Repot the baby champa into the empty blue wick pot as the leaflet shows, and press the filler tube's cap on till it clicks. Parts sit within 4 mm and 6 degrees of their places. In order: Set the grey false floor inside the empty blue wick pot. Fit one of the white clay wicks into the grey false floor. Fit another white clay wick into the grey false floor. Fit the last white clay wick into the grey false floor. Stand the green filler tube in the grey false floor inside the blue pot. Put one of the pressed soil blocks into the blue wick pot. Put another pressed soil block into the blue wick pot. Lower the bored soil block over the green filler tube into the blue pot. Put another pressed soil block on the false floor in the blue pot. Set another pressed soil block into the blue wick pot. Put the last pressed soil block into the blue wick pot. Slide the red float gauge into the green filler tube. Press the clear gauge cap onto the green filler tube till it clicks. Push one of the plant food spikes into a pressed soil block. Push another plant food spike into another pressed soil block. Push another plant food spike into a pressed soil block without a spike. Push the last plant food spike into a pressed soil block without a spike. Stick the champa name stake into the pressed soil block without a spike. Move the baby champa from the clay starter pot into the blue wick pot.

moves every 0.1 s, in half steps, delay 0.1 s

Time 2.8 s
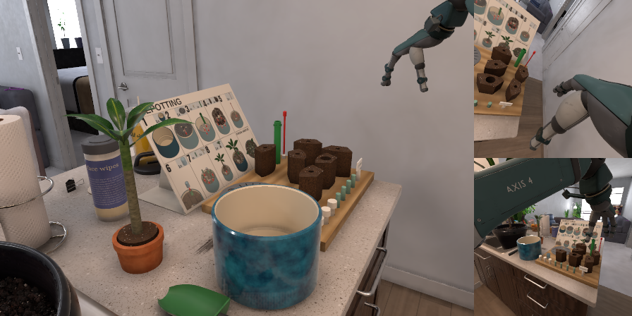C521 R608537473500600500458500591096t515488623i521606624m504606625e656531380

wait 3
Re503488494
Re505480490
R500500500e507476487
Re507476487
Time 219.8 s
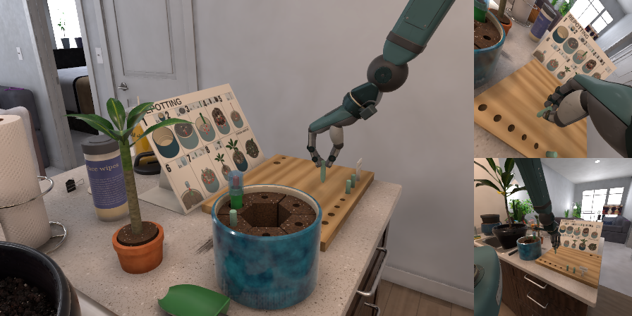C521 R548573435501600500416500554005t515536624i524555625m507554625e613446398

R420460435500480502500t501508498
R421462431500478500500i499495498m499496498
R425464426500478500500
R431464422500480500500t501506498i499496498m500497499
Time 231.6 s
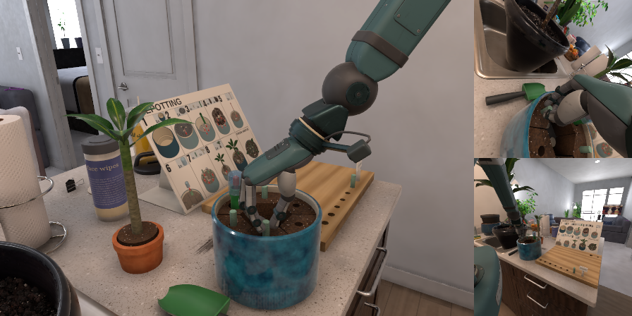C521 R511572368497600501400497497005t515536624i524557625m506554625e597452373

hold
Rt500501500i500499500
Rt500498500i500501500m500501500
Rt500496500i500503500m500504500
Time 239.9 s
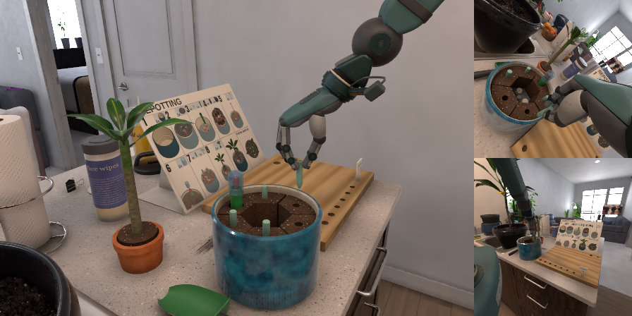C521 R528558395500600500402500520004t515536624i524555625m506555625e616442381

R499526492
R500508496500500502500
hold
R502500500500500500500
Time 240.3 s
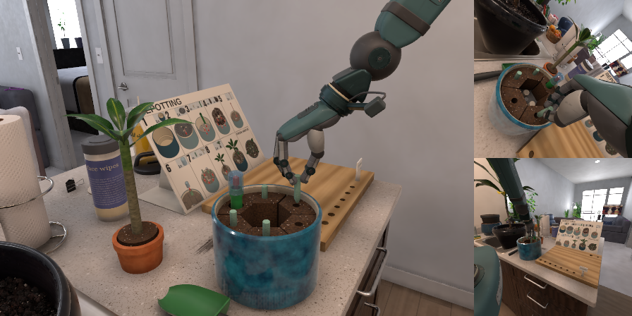C521 R527563392500600500402500518004t515536624i524555625m506555625e612443380

hold
R498508500
R496516500
R498526500
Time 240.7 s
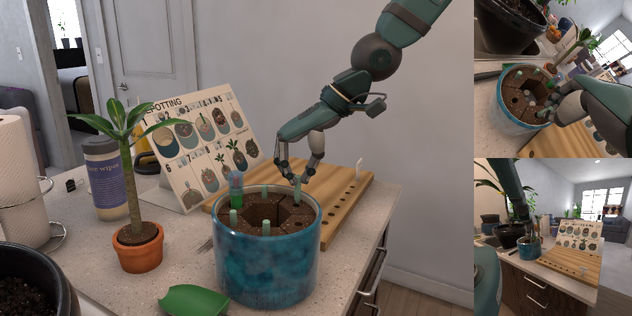C521 R527564392500600500402500518004t515536624i524555625m506555625e612444380

R500532500
R500532500
R500528500
R500514500i499497500m500496498
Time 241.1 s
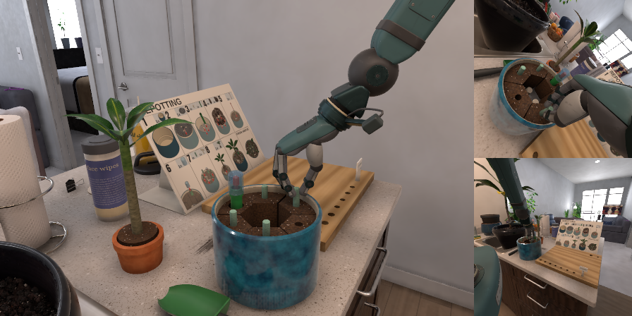C521 R527570392500600500402500518004t515536624i524555625m506555625e607446381

hold
R502500500
hold
Rt501505499i500498499m500497499
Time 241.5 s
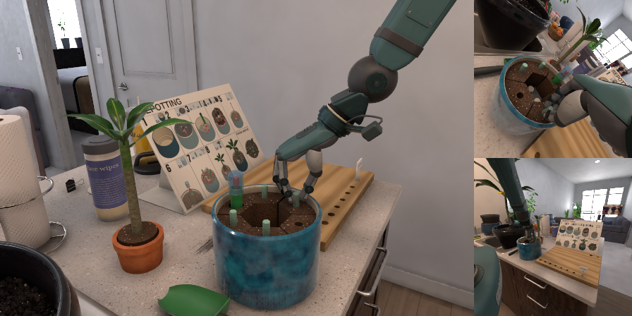C521 R527572392500600500402500518004t515536624i524555626m506555625e605447382

Rt500502500i500499500m500499500
Rt500499500i500501500m500501500
Rt500497500i500503500m500503500
Rt500495500i500505500m500505500
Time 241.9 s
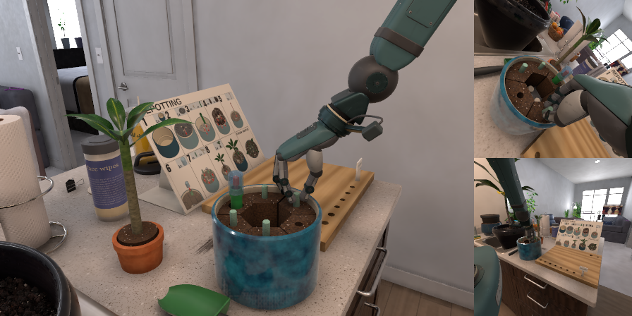C521 R527572392500600500402500518007t515535624i524556626m506556625e605447381

Rt500492500i500512500m500510500
Rt500496500i500508500m500507500
hold
hold
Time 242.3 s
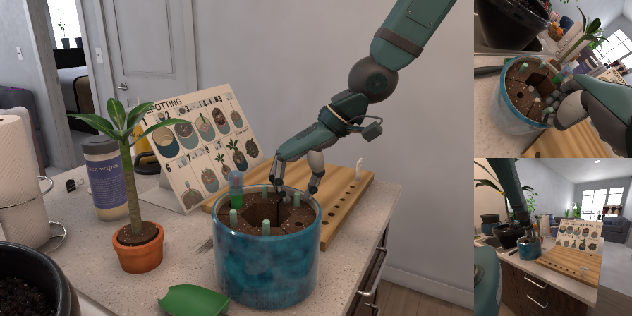C521 R527572392500600500402500518022t515529624i524566626m506565625e605447382

hold
hold
hold
hold
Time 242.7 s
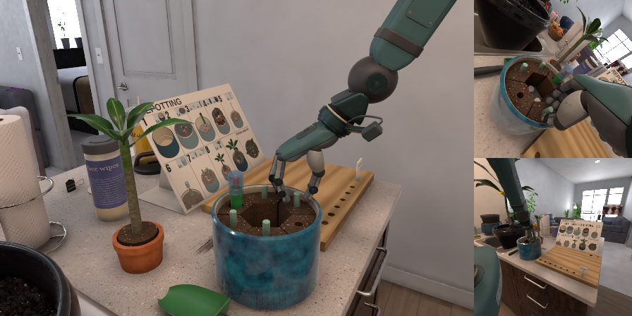C521 R527572392500600500402500518022t515529624i524566626m507565625e605447382

hold
R500486504
R503472512500502500500
R509472535500508500500
R516480561500514500500
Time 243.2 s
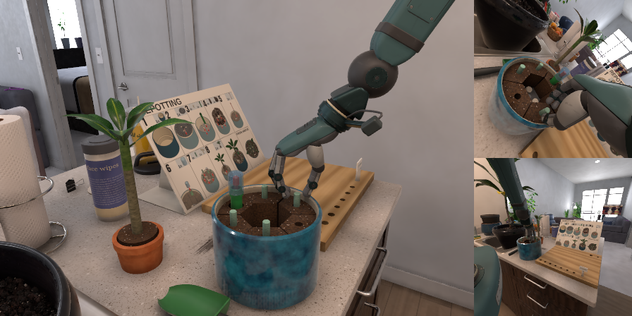C521 R527569393500600500402500518022t515529624i524566626m507565625e608446381

R519490575500518500500
R521498576500518500500
R520502562500514500500
R514502543500510500500
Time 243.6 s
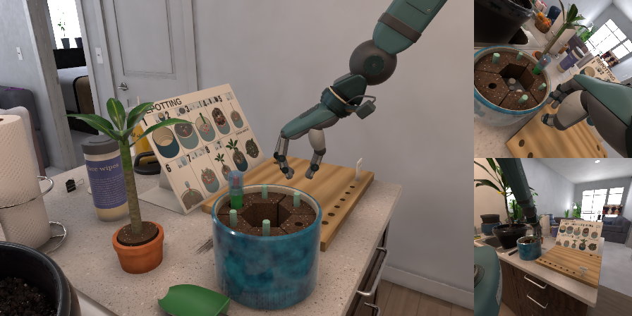C521 R530567405500600500404500529022t515529624i524566626m507565625e611444386

R508500523
hold
R502500504
hold
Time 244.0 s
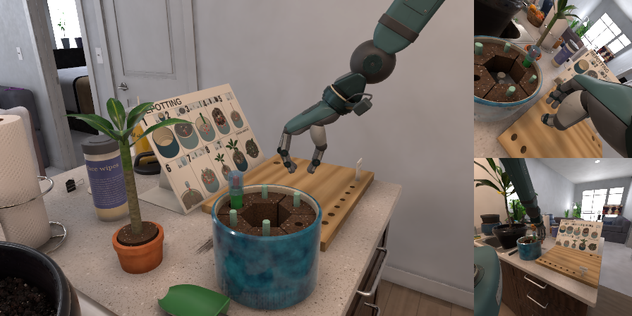C521 R533567412500600500406500535022t515529624i524566626m507565625e612444387

hold
R500500500500500500500
Rt500498500i500502500
Rt499490502i499512502m499493496
Rt499476503i497525502m499479476
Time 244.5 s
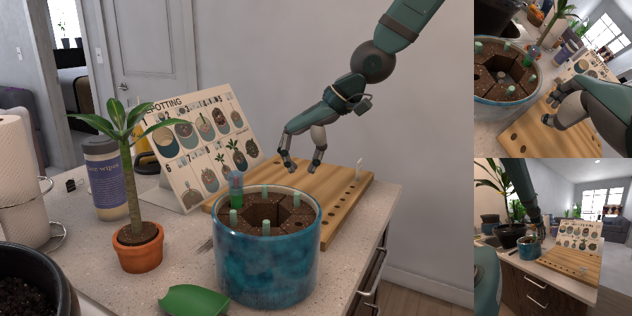C521 R533567412500600500406500535024t515528624i524567626m506565625e612444387

Rt500470500i494530499m499478459
Rt501471497i495526496m501489462
Rt501481496i495515496m501500476
Rm501501490
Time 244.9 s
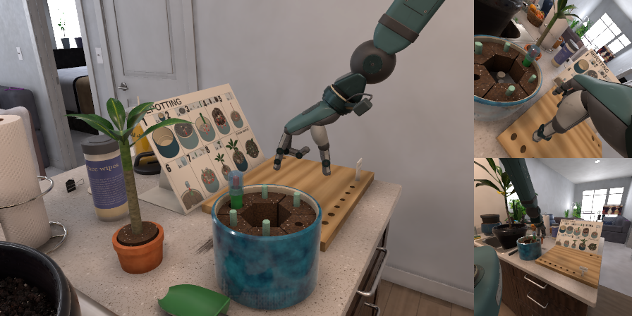C521 R533567412500600500406500535064t515494625i518602625m506543582e612444387

Ri498502499m500500495
hold
Rm500500499
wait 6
R505496516500502500500t500517502i500482502
